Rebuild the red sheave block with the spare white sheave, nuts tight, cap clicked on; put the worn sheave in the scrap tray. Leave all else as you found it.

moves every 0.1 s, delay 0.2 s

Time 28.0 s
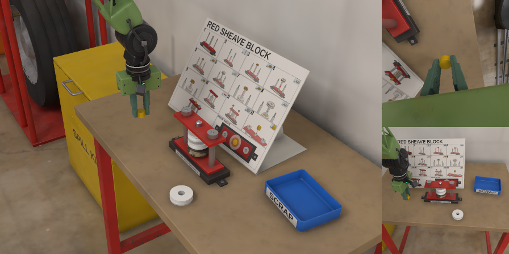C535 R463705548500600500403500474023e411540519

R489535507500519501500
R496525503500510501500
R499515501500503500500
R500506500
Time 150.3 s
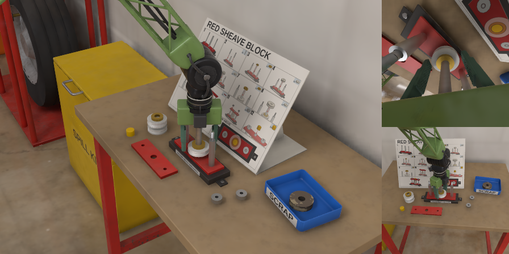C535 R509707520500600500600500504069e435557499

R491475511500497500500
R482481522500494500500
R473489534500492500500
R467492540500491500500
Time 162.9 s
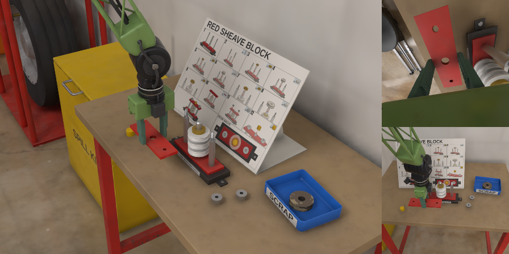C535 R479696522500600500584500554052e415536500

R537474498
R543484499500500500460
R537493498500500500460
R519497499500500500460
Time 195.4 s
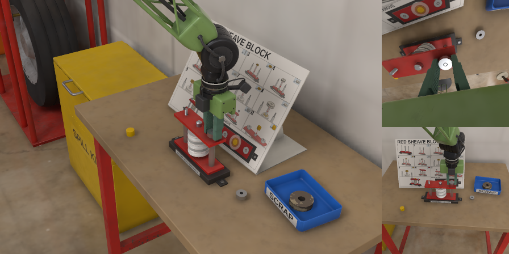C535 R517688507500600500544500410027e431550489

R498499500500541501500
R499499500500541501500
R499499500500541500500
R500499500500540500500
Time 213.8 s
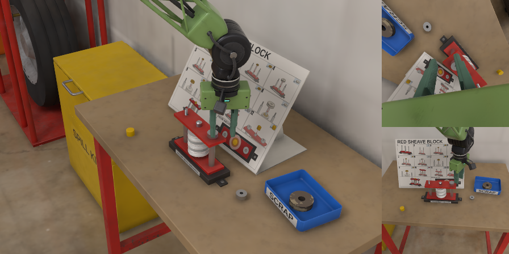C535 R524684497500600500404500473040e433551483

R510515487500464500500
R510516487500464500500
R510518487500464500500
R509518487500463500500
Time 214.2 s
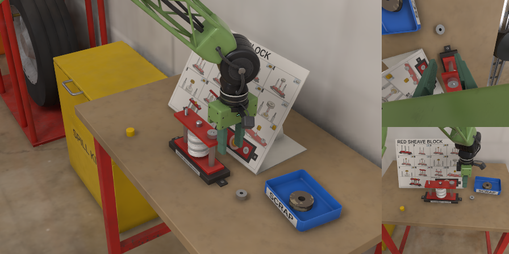C535 R529691492499600500431500428040e438556480

R509518488500463499500
R508518489500464499500
R507518490500464500500
R507520491500464500500
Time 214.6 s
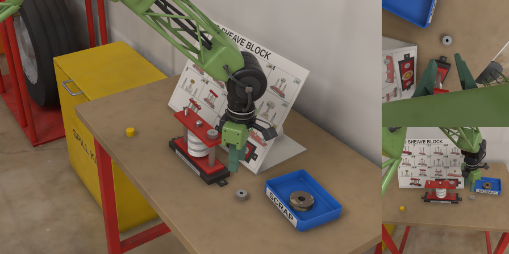C535 R532698487500600500472500404040e442562477

R506522493500465500500
R504519495500467500500
R502515497500474500500
R501511498500482500500
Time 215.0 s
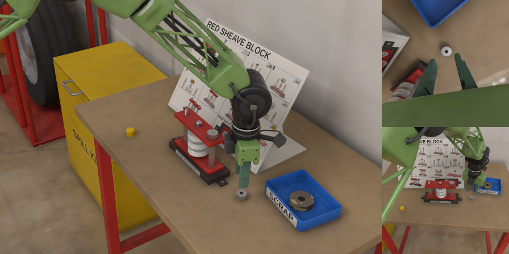C535 R534706484500600500523500403040e447568476

R501505499500490500500
hold
hold
hold
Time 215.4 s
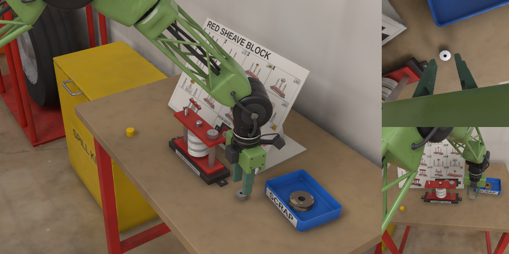C535 R535709484499600500540500408040e448570475

R500511501
R500521501
R500523501
R500516500
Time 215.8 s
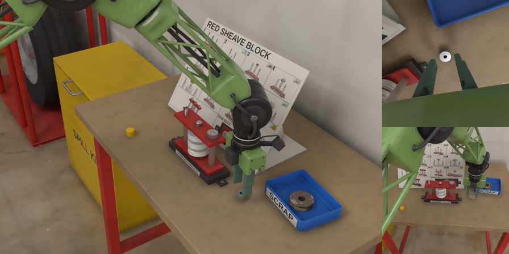C535 R535714484499600500540500408040e450573476

R500508500500500499500
hold
hold
hold
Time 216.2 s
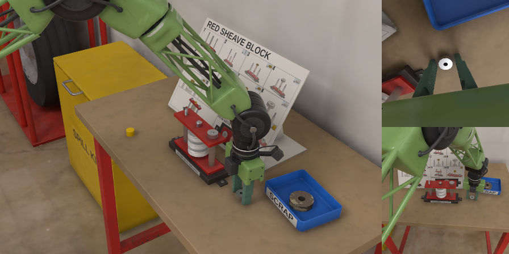C535 R535718484500600500540500408040e451575476

R500500500500500500460
hold
hold
hold
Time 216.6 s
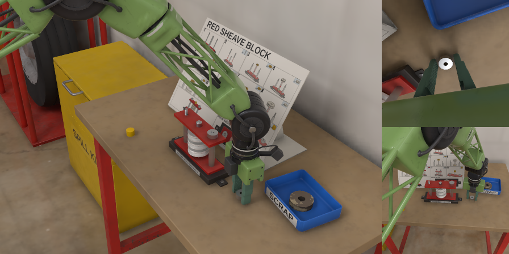C535 R535718484500600500540500408027e451575476

hold
hold
hold
hold
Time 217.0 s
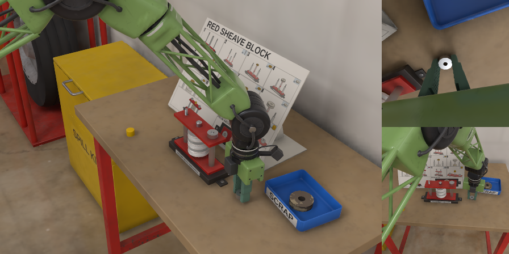C535 R535718484500600500540500408026e451575476

R500490500500493500500
R500478500500485500500
R500466500500475500500
R500461500500466500500
R499459501500462500500
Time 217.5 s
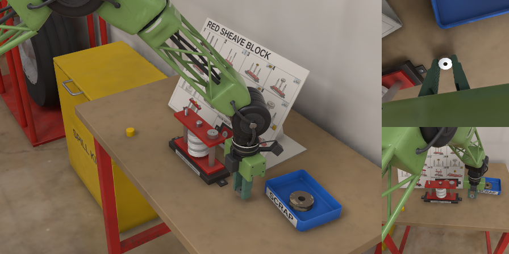C535 R535712484500600500553500415026e448570476

R497459504500462500500
R493463511500462501500
R488467518500462501500
R484473524500462500500
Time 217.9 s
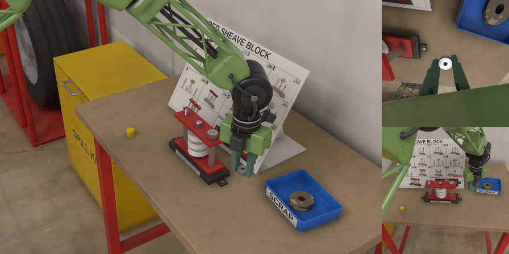C535 R533693486500600500593500463026e441560476

R480478527500462500500
R479483530500462500500
R478486532500462500500
R478489533500462500500
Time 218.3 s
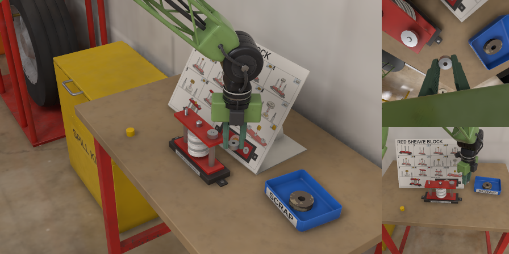C535 R527684496500600500599500512026e433551483

R477491533500461500500
R477493534500461500500
R476494534500462501500
R477497534500462501500
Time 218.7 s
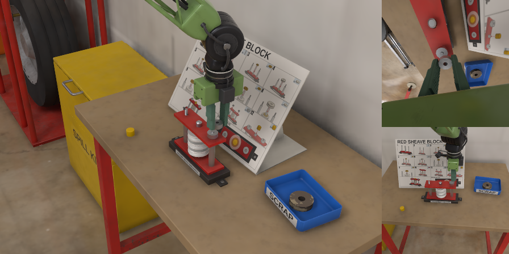C535 R517679510501600500577500564026e426545491

R477499533500462500500
R477501533501463500500
R478505531500464500500
R483509524500470500500
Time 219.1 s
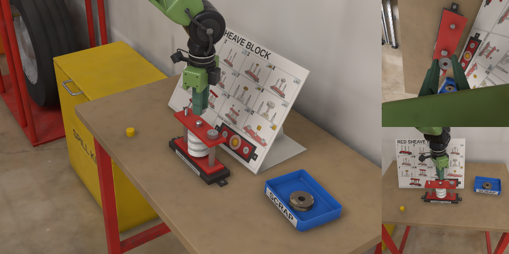C535 R507678524500600500531500595026e421541499

R488510517500478500500
R495506508500488500500
hold
R500500500
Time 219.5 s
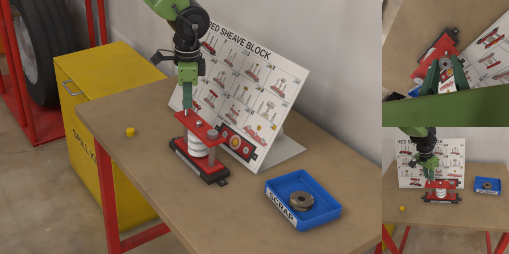C535 R500682533500600500491500600026e419541504

hold
hold
hold
R500501500
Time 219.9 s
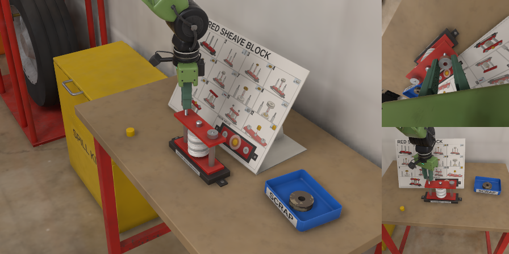C535 R500682534500600500490500599026e419542504

R499503500
R499505500
R500506500
R500506500
R500506500
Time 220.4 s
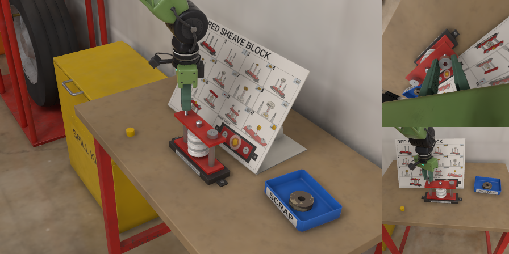C535 R500684534500600500490500600026e420542505

R500505500
R500506500
R500505500
R500504500
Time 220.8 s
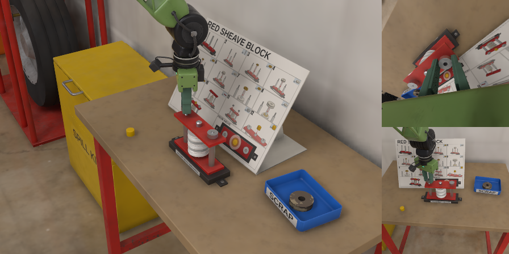C535 R500686534500600500490500600026e421544505

hold
hold
R500501500501517500500
R500501500501534500500
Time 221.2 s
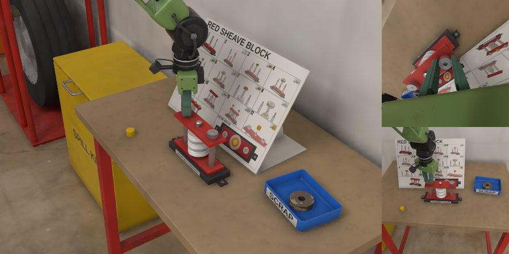C535 R500687533500600500493500600026e421544505

R500501500500541501500
R500500500500542501500
R500500500500542500500
R500500500500542500500
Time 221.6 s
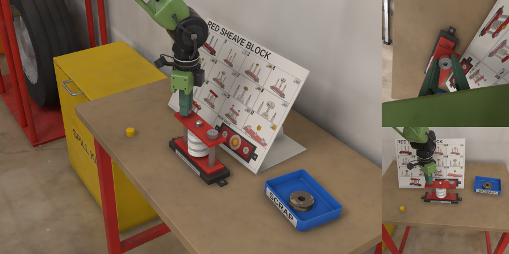C535 R500687533500600500544500590026e421544505

R500500500500541500500
R500500500500541500500
R500500500500542500500
R500500500500542500500
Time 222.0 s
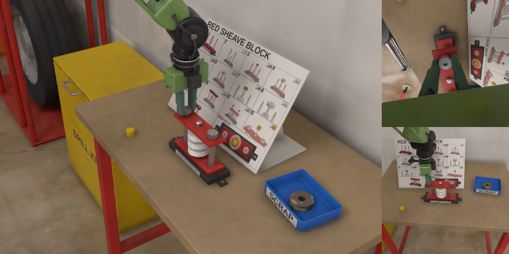C535 R500687533500600500588500548026e421544505

R500500500500541500500
R500500500500541500500
R500500500500542500500
R500500500500542500500
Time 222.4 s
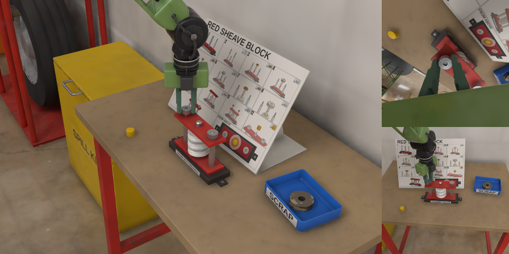C535 R500687533500600500599500489026e421544505

R500500500500541501500
R500500500500541501500
R500500500500542500500
R500500500500542500500
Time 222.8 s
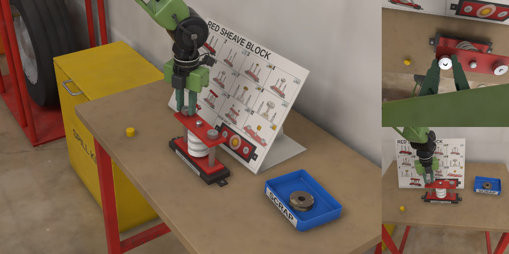C535 R500687533500600500569500428026e422544505

R500500500500541500500
R500500500500541500500
R500500500500542500500
R500500500500542500500
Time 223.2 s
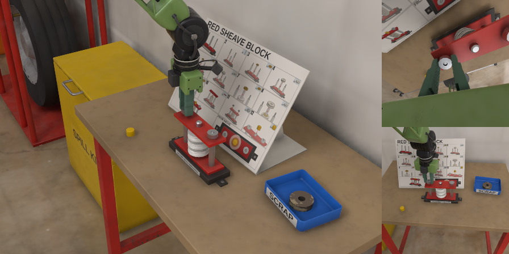C535 R500688533500600500514500401026e422544505

R500500500500541500500
R500500500500541500500
R500500500500542500500
R499500500500542500500
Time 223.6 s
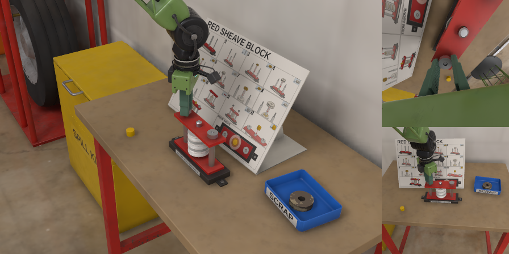C535 R500688533500600500461500408026e422544505

R499500500500541500500
R499500500500541500500
R499500500500542500500
R499500500500542500500
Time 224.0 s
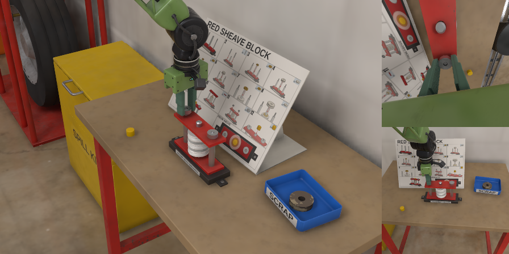C535 R500688533500600500411500454026e421544505

R499500500500541500500
R499500500500541501500
R499500500500542501500
R499500500500542500500
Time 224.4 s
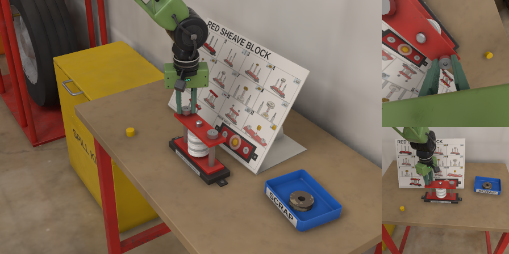C535 R500688533500600500401500514026e421544505

R500500500500541500500
R500500501500541500500
R500500501500542500500
R500500501500533500500
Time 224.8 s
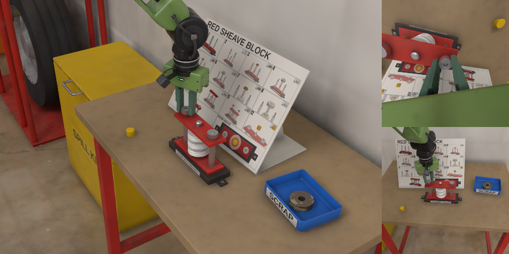C535 R500688533500600500427500569025e421544505

R500500501500516500500
hold
hold
R500500501500483500510
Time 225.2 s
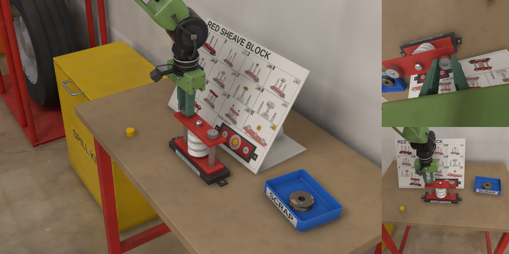C535 R500688533500600500445500583025e421544505

R500500501500465500500
R500500500500458500500
R500500499500458500500
R500500500500458500500
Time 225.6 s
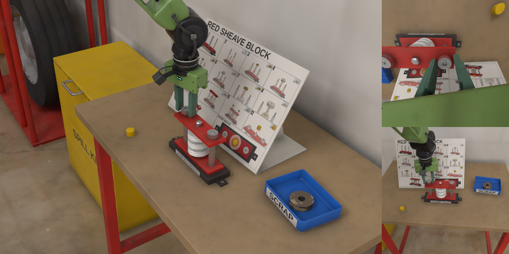C535 R500688534500600500412500548035e421544505

R500500500500458500500
R500500500500459500500
R500500500500459500500
R500500500500459500500
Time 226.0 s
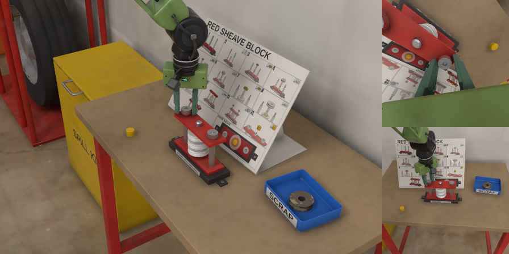C535 R500688533500600500401500489035e421544505

R500500500500458500500
R500500500500458500500
R500500500500459500500
R500500500500459500500
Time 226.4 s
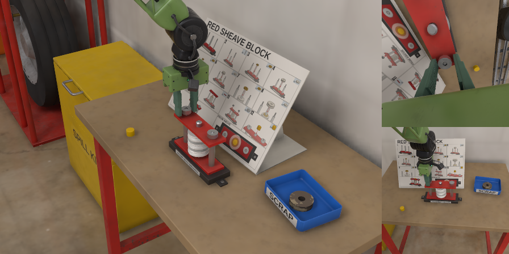C535 R500688533500600500421500439035e421544505

R500500500500459500500
R500500500500458500500
R501500500500458500500
R501500500500459500500
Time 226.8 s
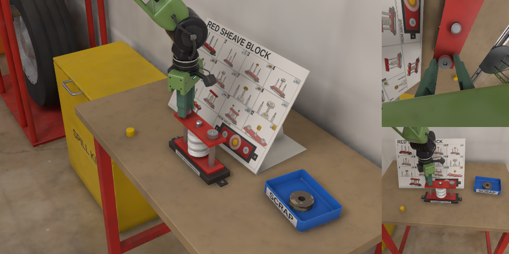C535 R500688533500600500471500404035e421544505

R500500500500459500500
R499500500500458500500
R500500500500458500500
R500500500500459500500
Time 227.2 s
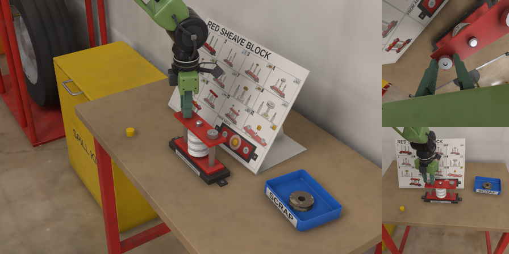C535 R500688533500600500532500405035e421544505

R500500500500459500500
R500500500500459500500
R500500500500458500500
R500500500500458500500
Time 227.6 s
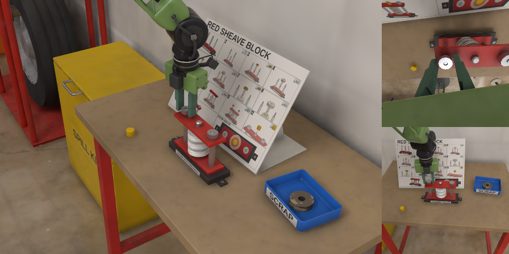C535 R500688533500600501581500441035e422544505

R500499500500459500500
R500500500500459500500
R500500500500459499500
R500500500500458499500
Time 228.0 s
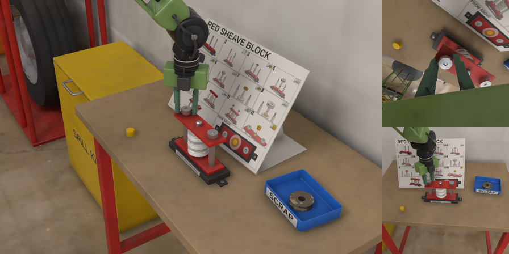C535 R500688533500600500600500506035e422544505

R500500500500458500500
R500500500500459500500
R500500500500459500500
R500500500500458500500
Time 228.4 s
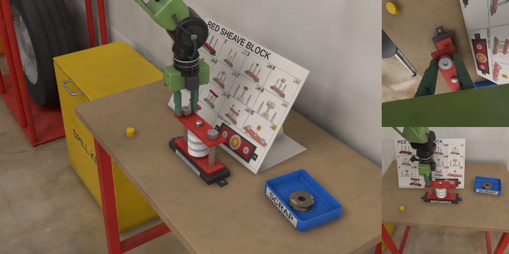C535 R500688533500600500582500557035e422544505

R500500500500458500500
R500500500500459500500
R500499500500459500500
R500500500500459500500
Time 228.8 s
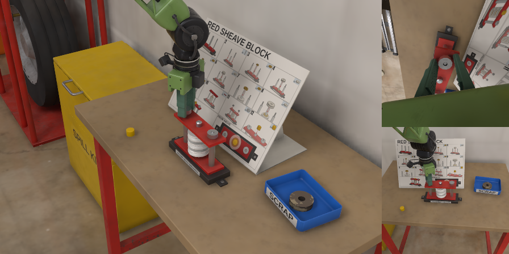C535 R500687533500600500527500596035e422544505

R500500500500469500465
R500500500500488500500
R500501500500510500500
R500500500500528500500
